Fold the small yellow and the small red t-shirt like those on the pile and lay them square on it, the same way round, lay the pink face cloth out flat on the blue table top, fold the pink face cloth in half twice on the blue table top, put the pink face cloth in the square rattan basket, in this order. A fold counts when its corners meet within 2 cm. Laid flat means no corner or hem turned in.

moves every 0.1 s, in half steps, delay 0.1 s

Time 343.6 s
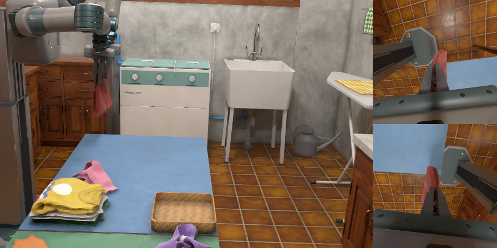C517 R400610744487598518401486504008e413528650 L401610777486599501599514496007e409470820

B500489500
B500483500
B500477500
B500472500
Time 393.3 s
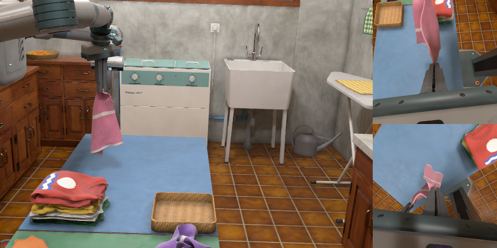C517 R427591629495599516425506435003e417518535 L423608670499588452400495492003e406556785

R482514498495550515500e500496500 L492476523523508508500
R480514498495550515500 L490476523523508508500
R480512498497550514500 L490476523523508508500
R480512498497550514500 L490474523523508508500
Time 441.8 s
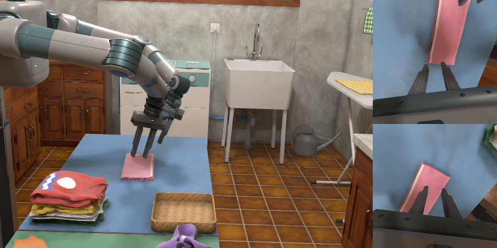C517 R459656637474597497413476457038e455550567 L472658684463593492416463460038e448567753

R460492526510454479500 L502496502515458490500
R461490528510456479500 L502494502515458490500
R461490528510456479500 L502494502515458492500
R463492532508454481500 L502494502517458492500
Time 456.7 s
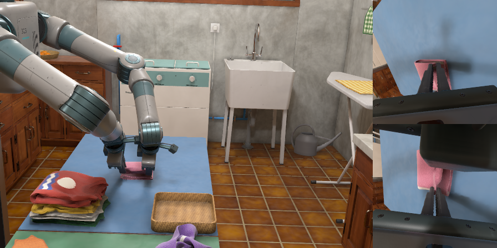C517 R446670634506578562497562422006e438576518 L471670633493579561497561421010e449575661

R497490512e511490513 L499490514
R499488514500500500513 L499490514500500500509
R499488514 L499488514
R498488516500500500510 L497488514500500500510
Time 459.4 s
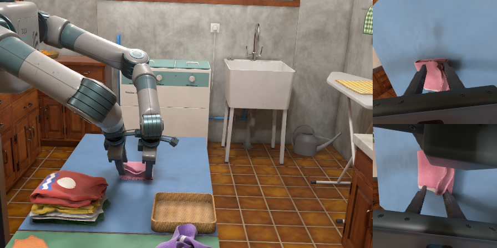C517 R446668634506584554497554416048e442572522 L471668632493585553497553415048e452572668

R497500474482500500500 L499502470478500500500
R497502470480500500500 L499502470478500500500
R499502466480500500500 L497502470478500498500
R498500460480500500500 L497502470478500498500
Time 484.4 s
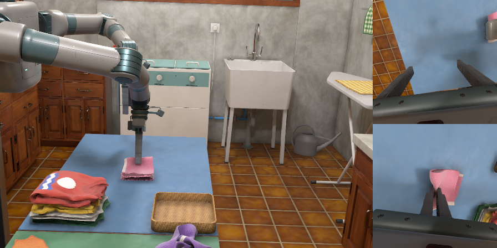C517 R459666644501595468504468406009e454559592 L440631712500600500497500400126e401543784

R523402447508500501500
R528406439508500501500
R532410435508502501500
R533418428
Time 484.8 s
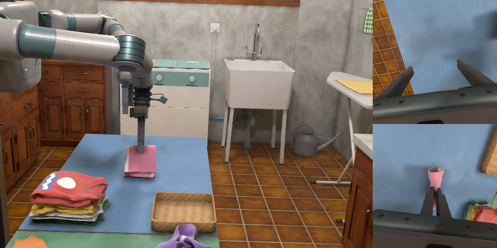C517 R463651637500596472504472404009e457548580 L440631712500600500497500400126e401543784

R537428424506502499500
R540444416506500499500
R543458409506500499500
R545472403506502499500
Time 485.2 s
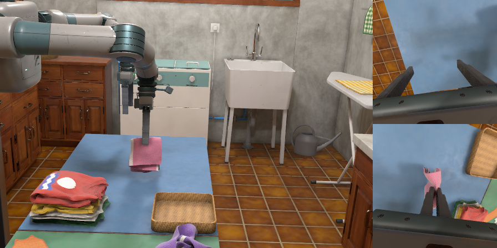C517 R469639626500597475504475403009e458539565 L440631712500600500497500400126e401543784

R548480399506502499500
R550486396506502499500
R550488394506502499500
R550490394506502499500e477488410
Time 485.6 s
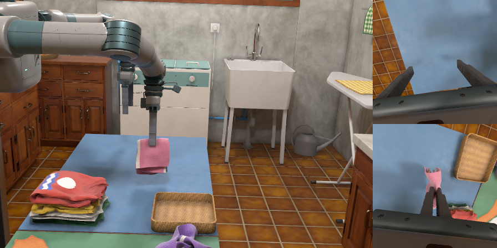C517 R476635611500598479503479402009e456535549 L440631712500600500497500400126e401543784

R550490394506502499500
R550488396506502499500
R550488396506502499500
R550490394506502499500
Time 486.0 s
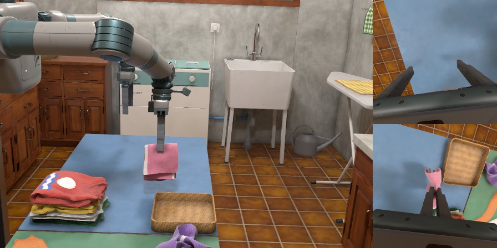C517 R485634595500598482502482402009e452534535 L440631712500600500497500400126e401544785

R550490394506502499500
R548494395506502499500
R546498395506502497500
R544504393506502497500
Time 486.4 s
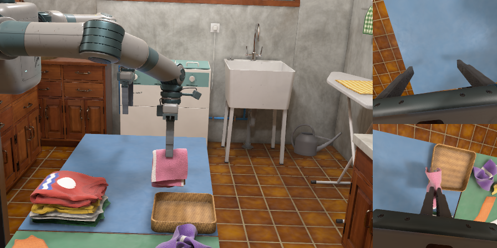C517 R493633578500599485502485401009e448534524 L440631712500600500497500400126e401544785

R544508393508502499500e475512450
R544514393
R542516395508500499500
R535516404
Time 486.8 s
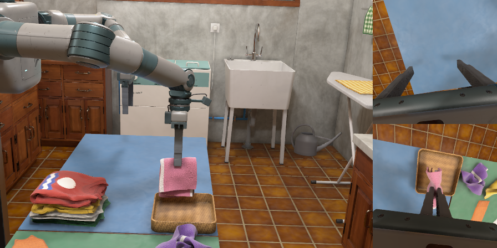C517 R500634562499599488501488401009e443535515 L440631712500600500497500400126e401543784

R528512421506500497500
R520508442
R514504460
R508502477
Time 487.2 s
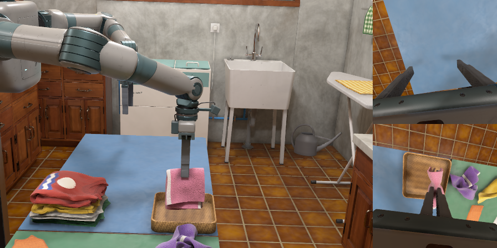C517 R505637549500600491501491400009e440538509 L440631711500600500497500400126e401543784

hold
hold
hold
hold
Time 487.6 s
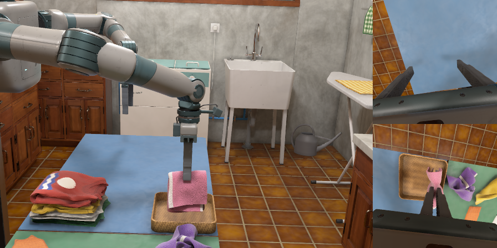C517 R507637546500600491501491400009e439539508 L440631712500600500497500400126e401543784

hold
hold
hold
hold
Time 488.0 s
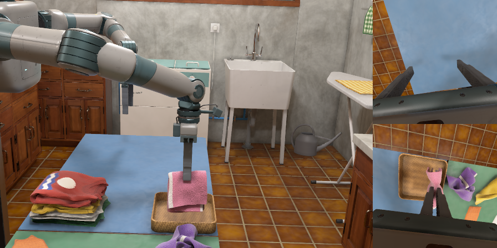C517 R507637546500600491501491400009e439539508 L440631712500600500497500400126e401543784

hold
hold
hold
hold
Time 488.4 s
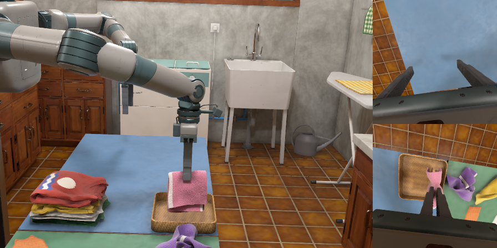C517 R507637546500600491501491400009e439539508 L440631712500600500497500400126e401543784

hold
hold
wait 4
R494498501502504500500
R490496501502508500500
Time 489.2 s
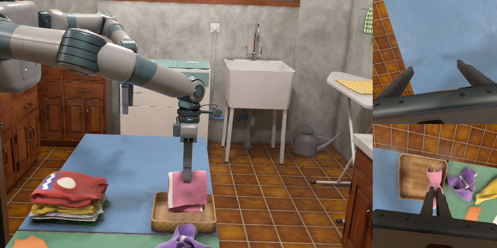C517 R507637546500600491501491400009e439539508 L440631712500600500497500400126e401543784

R484496504502518500500
R479496506504526500500
R473496507504536500500
R467496507504542500500
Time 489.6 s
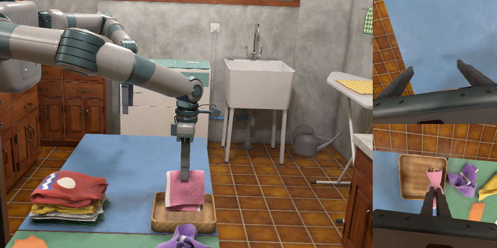C517 R504637546500600492491492401009e439538508 L440631712500600500497500400126e401543784

R465496508502546500500
R463496510502548500500
R463496510502548500500
R463494510502548500500e491494489
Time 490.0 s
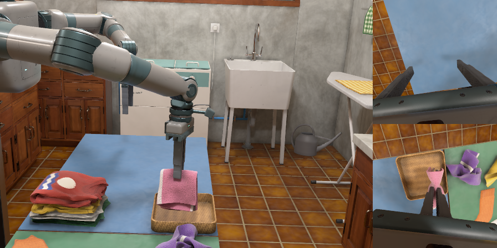C517 R499637548498600493468493406009e437538505 L440631712500600500497500400126e401543784

R463494510502548500500e491492489
R463494510502548500500e491492489
R463496510502548500500e491496489
R463498510502548500500e491498489
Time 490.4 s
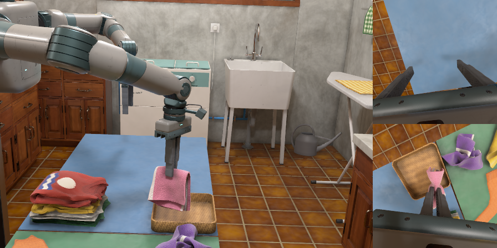C517 R494636550497600495445494417009e435537503 L440631712500600500497500400126e401543784

R461500510502548500500
R463500510502548498500
R461500510502548498500
R461502510502548498500
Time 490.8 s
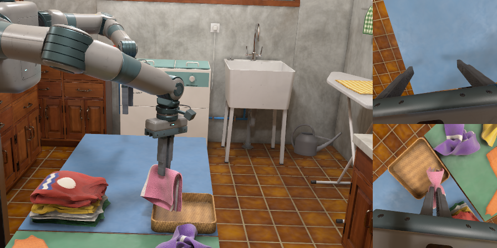C517 R488636551497600496425495434009e433536500 L440631712500600500497500400126e401543784

R461502510502548498500
R461504510502548498500
R461504512502548498500
R461504510502548498500
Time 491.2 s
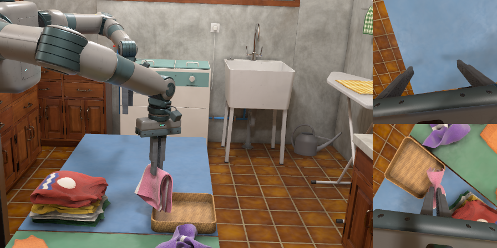C517 R482637553497600498411497455008e430536497 L440631712500600500497500400126e401543784

R461502510502548496500e486498485
R461502510502548496500e489498489
R461504512502548496500
R463506510502546498500
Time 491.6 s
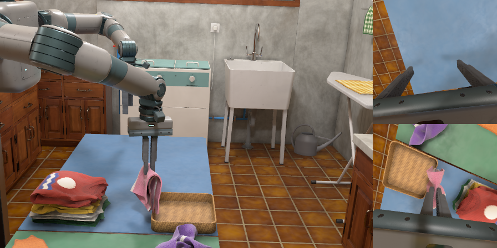C517 R477638555499600499402499479008e428536495 L440631712500600500497500400126e401543784

R471518507502538502500
R478532504501526506500
R486536503501514508500
R494532503499508508500
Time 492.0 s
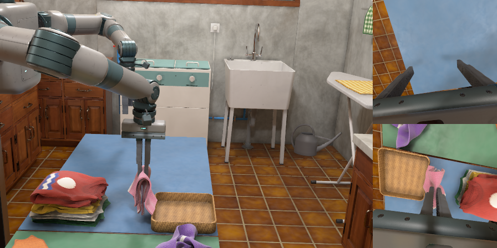C517 R472641556498600500400498498008e427538493 L440631712500600500497500400126e401544785

R500522500501504506500
R506514499501502506500
R518510500501502506500
R530512499499502508500
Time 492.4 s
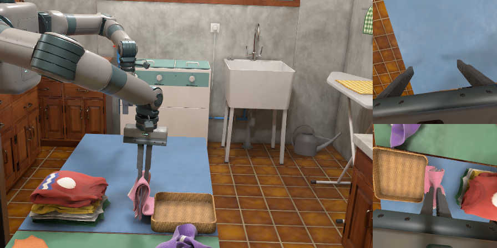C517 R473645556494600500400494499008e428540495 L440631712500600500497500400126e401544784

R540514500499500510500
R548518501499500512500
R552518501499500512500
R554520501499502512500e542522556
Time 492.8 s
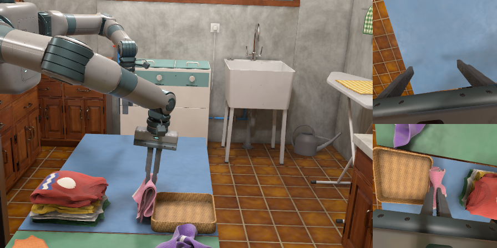C517 R479647556488599500401488499008e433543500 L440631712500600500497500400126e401544784

R552526501499502510500e538524555
R550530499e535528553
R548536499e531532551
R548538499500500500500
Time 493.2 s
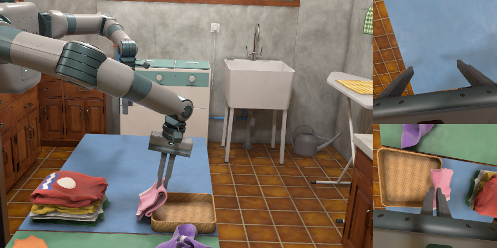C517 R488652556483599500401483500008e439546508 L440631712500600500497500400126e401544784

R548540501
R548542499
R550540499499500494500
R550540499499500492500
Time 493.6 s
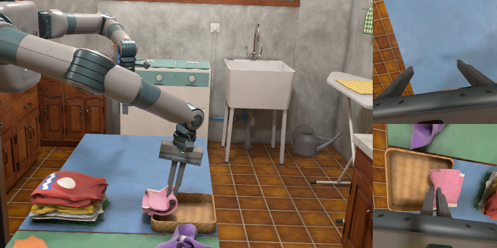C517 R496658556483598500402483500008e443552515 L440631712500600500497500400126e401543784

R552538499499500488500
R552538499501500488500
R556534498501500486500
R556532500501500486500
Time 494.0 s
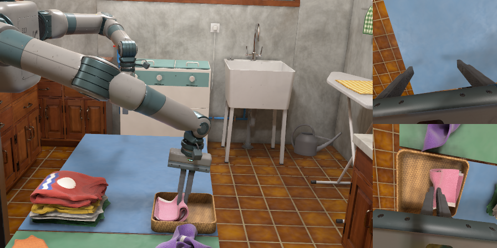C517 R504665556488599500401488499008e445557521 L440631712500600500497500400126e401543784

R552526499499500486500
R544520500499502488500
R532514499499502490500
R522508500
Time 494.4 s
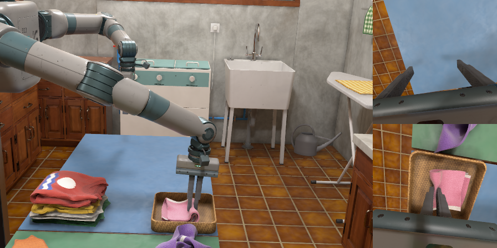C517 R513669556493600500400493500008e447561526 L440631712500600500497500400126e401543784

R512504499499500494500
hold
hold
R500500498
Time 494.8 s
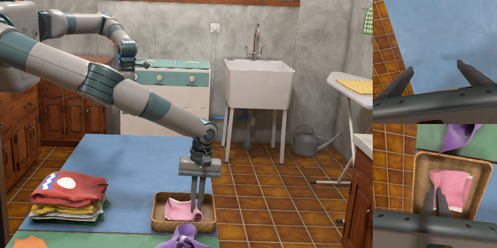C517 R515670556496600500400496500008e447563528 L440631712500600500497500400126e401543784

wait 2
R504500500
R508500499502500498510
R510500499502500498509
R510502499502500498508
R510500499
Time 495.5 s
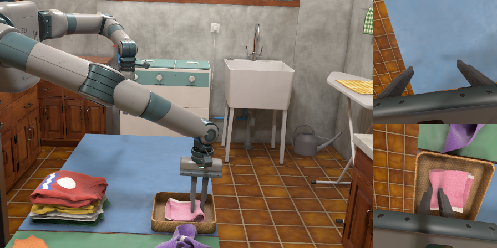C517 R516670556496600500400496500018e447563529 L440631712500600500497500400126e401543784

R510498499500500500517
hold
hold
R500492500
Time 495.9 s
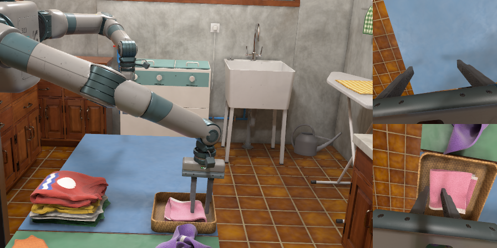C517 R518670556496600500400496500035e448564531 L440631712500600500497500400126e401543784

R500484498
R498468498
R494456497500500498508
R481446494
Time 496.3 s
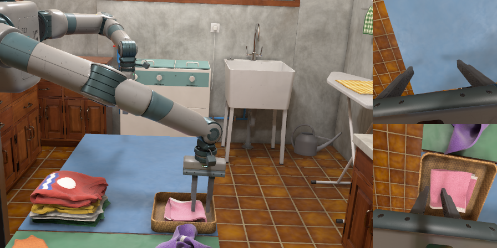C517 R518669556496600500400496500035e448563531 L440631712500600500497500400126e401543784

R469444489500500498510
R454444485500500496500
R448448481502500496506
R446456481e474456438
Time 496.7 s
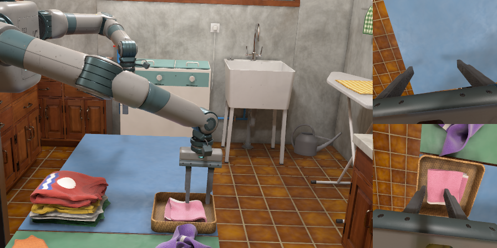C517 R515660555498600500400498500052e446556522 L440631712500600500497500400126e401543784

R452462485502500498500
R465472489
R475480492
R485488495500500500500
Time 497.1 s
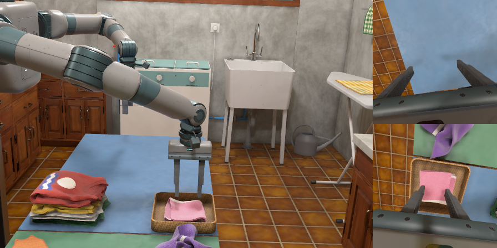C517 R508654553500600500400500500058e442549513 L440631712500600500497500400126e401543784

R492494497500500500503
hold
hold
hold
